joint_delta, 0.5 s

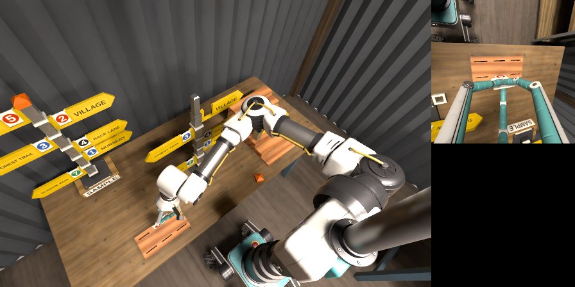R joints 82 -2 -102 105 71 -65 50, 389 289 178, 0 29 -96, 49 84 25, 0, tips 0 -5 199, 5 2 199, -8 5 199. Torso joints 354. Base. Camera 102 274 1104, 41 -34 -84, -60 -80 3

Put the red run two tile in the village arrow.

R571693564654591477433504t500510496i486492494m516491494 B500500500
